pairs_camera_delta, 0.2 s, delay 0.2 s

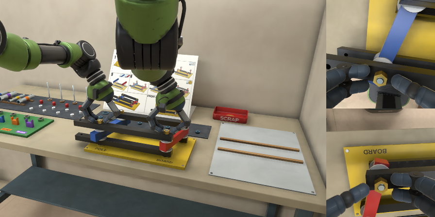R 12 78 873, -10 92 39, -97 -18 18, 28, tips 0 -23 129, 12 21 130, -12 21 130. L -218 48 937, -10 92 39, 96 19 -20, 27, tips 0 23 129, 12 -22 130, -12 -22 131. Base. Camera 496, 2 -93 -38

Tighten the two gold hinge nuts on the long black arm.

R: position x=+0 y=+1 z=+0 rotation rx=+1.1 ry=-44.3 rz=-18.7 grip=-1 thumb thumb_x=+0 thumb_y=+0 thumb_z=+0 index index_x=+0 index_y=+0 index_z=+0 middle middle_x=+0 middle_y=+0 middle_z=+0 | L: position x=-1 y=+1 z=+0 rotation rx=+1.3 ry=-44.3 rz=-18.5 grip=+1 thumb thumb_x=+0 thumb_y=+1 thumb_z=+0 index index_x=+0 index_y=+0 index_z=+0 middle middle_x=+0 middle_y=-1 middle_z=+0 | base forward=+0 left=+0 turn_left=+0.0
